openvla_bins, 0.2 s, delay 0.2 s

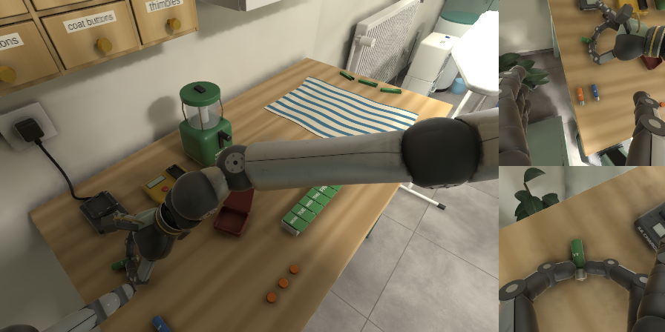R -238 184 529, -67 59 46, -30 -77 56, 8, tips 0 -16 129, 23 93 137, 0 9 130, -23 93 137. L -208 183 294, -13 22 97, 85 -48 22, 126, tips 0 76 145, 23 -74 147, 0 -74 147, -23 -74 147. Camera 511, 0 -71 -70

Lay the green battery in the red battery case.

128 125 124 128 128 128 0 128 128 128 128 125 130 128 128 128 128 125 130 128 128 128 128 128 128 255 128 128 128 128 128 128 128 128 128 128 128 128
